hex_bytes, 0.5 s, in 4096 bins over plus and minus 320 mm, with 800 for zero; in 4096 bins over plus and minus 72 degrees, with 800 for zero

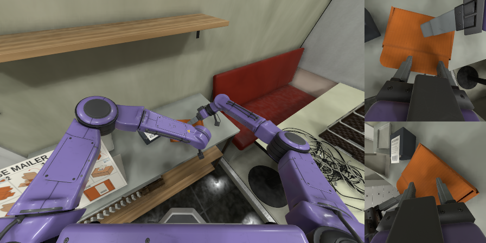R 59 574 484, -71 70 -7, 46 53 72, 56. L 59 571 381, -4 82 57, 100 0 6, 66. Base. Camera 683, 0 76 65, 100 0 0

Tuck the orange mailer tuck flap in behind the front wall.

7EE7DC83F75F7BC60168878C7FD8448008008004CC800800800
